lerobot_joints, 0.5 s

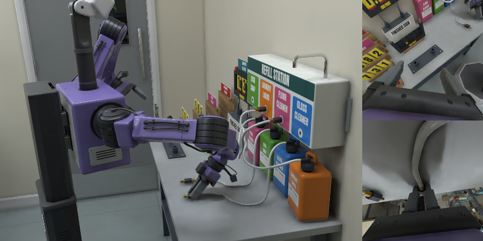R joints 96 50 56 105 95 93 29, 343 -195 19, -59 17 -79, -27 -96 -1, 18. L joints 151 -10 -61 138 -131 99 153, 355 378 229, 59 -46 -66, -79 -49 -36, 94. Torso joints 687. Base. Camera -217 -1312 716, 40 86 -31, 90 -44 -5
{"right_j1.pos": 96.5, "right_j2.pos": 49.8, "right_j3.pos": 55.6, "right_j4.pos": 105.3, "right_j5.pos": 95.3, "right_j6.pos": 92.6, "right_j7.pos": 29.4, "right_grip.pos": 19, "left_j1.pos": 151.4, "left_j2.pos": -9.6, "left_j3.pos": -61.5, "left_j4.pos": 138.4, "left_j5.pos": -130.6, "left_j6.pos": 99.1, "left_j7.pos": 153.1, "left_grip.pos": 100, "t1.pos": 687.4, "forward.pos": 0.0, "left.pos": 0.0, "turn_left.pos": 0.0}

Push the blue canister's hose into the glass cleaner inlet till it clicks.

{"right_j1.pos": 102.7, "right_j2.pos": 49.5, "right_j3.pos": 54.6, "right_j4.pos": 113.0, "right_j5.pos": 92.6, "right_j6.pos": 98.5, "right_j7.pos": 24.7, "right_grip.pos": 0, "left_j1.pos": 151.4, "left_j2.pos": -9.4, "left_j3.pos": -61.5, "left_j4.pos": 138.4, "left_j5.pos": -130.7, "left_j6.pos": 99.1, "left_j7.pos": 153.1, "left_grip.pos": 100, "t1.pos": 687.5, "forward.pos": 0.0, "left.pos": 0.0, "turn_left.pos": 0.0}
